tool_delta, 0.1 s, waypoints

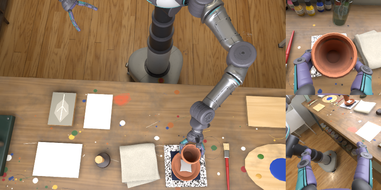R -211 741 521, 68 59 -42, -63 18 -76, 83, tips 0 -50 96, 8 49 97, -8 49 97. L 165 882 51, -14 68 -72, -98 0 19, 53, tips 0 33 96, 8 -33 97, -8 -30 97. Camera 1843, -1 96 29, 100 1 0

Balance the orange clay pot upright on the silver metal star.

R499500500 L524498530510500492486t500479498i500521497m500519497
